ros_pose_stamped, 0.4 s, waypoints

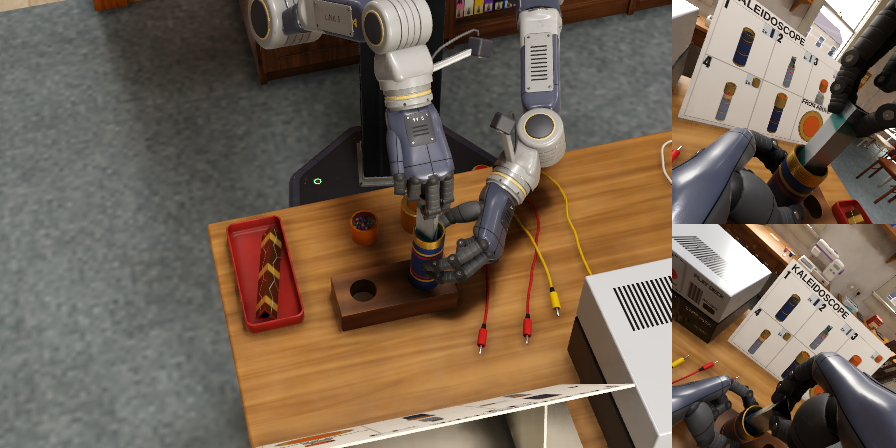R 579 -13 214, 4 0 -100, 98 20 4, 10, tips 15 33 124, 24 59 125, 5 58 125, -10 43 56, -22 42 51. L 580 -13 97, 17 -91 -37, -98 -18 0, 35, tips 15 -21 124, 24 -70 125, 6 -72 125, -10 -43 56, -22 -42 51. Base. Camera 1470 -126 1311, -62 -1 -79, 4 100 -4
right_pose: {position: {x: 0.5792, y: -0.0133, z: 0.2143}, orientation: {x: 0.632, y: 0.775, z: 0.011, w: 0.017}}
right_gripper: {position: 0.0101}
right_thumb: {thumb_x: 0.0148, thumb_y: 0.0335, thumb_z: 0.1240}
right_index: {index_x: 0.0238, index_y: 0.0593, index_z: 0.1255}
right_middle: {middle_x: 0.0053, middle_y: 0.0580, middle_z: 0.1247}
right_ring: {ring_x: -0.0101, ring_y: 0.0433, ring_z: 0.0556}
right_little: {little_x: -0.0220, little_y: 0.0420, little_z: 0.0511}
left_pose: {position: {x: 0.5805, y: -0.0131, z: 0.0973}, orientation: {x: 0.637, y: -0.530, z: 0.430, w: 0.358}}
left_gripper: {position: 0.0354}
left_thumb: {thumb_x: 0.0152, thumb_y: -0.0206, thumb_z: 0.1243}
left_index: {index_x: 0.0240, index_y: -0.0703, index_z: 0.1253}
left_middle: {middle_x: 0.0056, middle_y: -0.0718, middle_z: 0.1250}
left_ring: {ring_x: -0.0104, ring_y: -0.0431, ring_z: 0.0556}
left_little: {little_x: -0.0219, little_y: -0.0416, little_z: 0.0507}
base: {forward: 0.0000, left: 0.0000, turn_left: 0.000}

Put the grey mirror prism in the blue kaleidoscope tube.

right_pose: {position: {x: 0.5792, y: -0.0134, z: 0.1633}, orientation: {x: 0.632, y: 0.775, z: 0.001, w: 0.001}}
right_gripper: {position: 0.0000}
right_thumb: {thumb_x: 0.0160, thumb_y: 0.0495, thumb_z: 0.1181}
right_index: {index_x: 0.0218, index_y: 0.0491, index_z: 0.1220}
right_middle: {middle_x: 0.0055, middle_y: 0.0505, middle_z: 0.1210}
right_ring: {ring_x: -0.0104, ring_y: 0.0427, ring_z: 0.0556}
right_little: {little_x: -0.0216, little_y: 0.0421, little_z: 0.0513}
left_pose: {position: {x: 0.5801, y: -0.0127, z: 0.0971}, orientation: {x: 0.637, y: -0.529, z: 0.430, w: 0.359}}
left_gripper: {position: 0.0206}
left_thumb: {thumb_x: 0.0176, thumb_y: -0.0556, thumb_z: 0.1123}
left_index: {index_x: 0.0220, index_y: -0.0533, index_z: 0.1204}
left_middle: {middle_x: 0.0053, middle_y: -0.0529, middle_z: 0.1171}
left_ring: {ring_x: -0.0102, ring_y: -0.0426, ring_z: 0.0557}
left_little: {little_x: -0.0215, little_y: -0.0416, little_z: 0.0507}
